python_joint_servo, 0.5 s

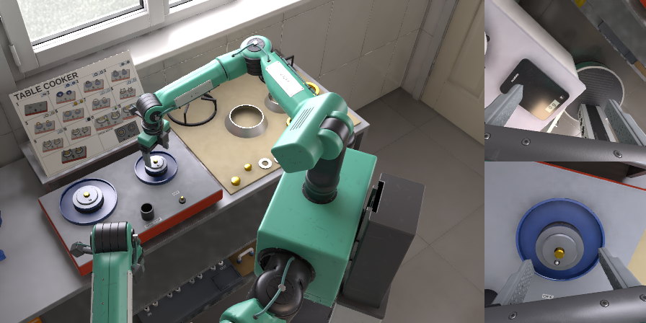R joints 97 42 -108 94 -86 77 -120, 628 -233 139, 0 0 -100, -16 -99 0, 86. L joints 101 70 -78 130 -72 104 -117, 406 311 322, 0 0 -100, 0 -100 0, 110. Torso joints 619. Base. Camera -18 764 1428, 22 -63 -75, -93 -36 3
right.servo_j([1.695, 0.724, -1.878, 1.635, -1.496, 1.340, -2.088])
right.gripper.move(0.086)
left.servo_j([1.769, 1.220, -1.362, 2.270, -1.260, 1.824, -2.045])
left.gripper.move(0.110)
torso.move(0.619)
base.move(0.000, 0.000, 0.000)

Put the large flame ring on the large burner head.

right.servo_j([1.774, 0.972, -1.912, 1.799, -1.501, 1.378, -2.004])
right.gripper.move(0.110)
left.servo_j([1.772, 1.218, -1.360, 2.267, -1.255, 1.828, -2.045])
torso.move(0.616)
